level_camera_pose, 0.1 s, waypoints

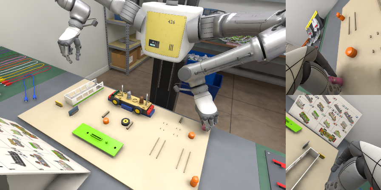R -323 320 707, 0 100 0, -47 0 -88, 14, tips 15 30 134, 16 72 135, 7 47 80, -11 43 71. L 297 471 438, 35 94 -1, -12 5 99, 6, tips 16 -34 134, 17 -65 136, 7 -47 76, -11 -44 67. Base. Camera 505, 4 59 80, 100 -6 0
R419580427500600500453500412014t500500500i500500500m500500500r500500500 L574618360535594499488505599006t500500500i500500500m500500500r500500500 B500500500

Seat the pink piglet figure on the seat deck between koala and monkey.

R419580427500600500454500411013t500501500i500499501m500500499r500500499 L574618360534594499489505599000t501488497i502511496m500500496r500499496
